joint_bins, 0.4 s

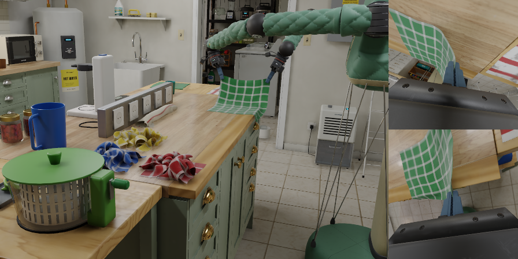R joints 95 58 -120 138 44 -59 97, 584 -192 1051, 42 18 -89, -1 -98 -21, 2. L joints 88 -9 -111 43 115 -99 -128, 857 -195 1051, -42 19 -89, -2 -98 -21, 2. Torso joints 856. Base. Camera 304 2046 1400, 29 -91 -28, -95 -31 2

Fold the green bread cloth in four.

127 130 127 127 126 129 127 0 126 126 128 125 128 128 127 0 130 128 128 128
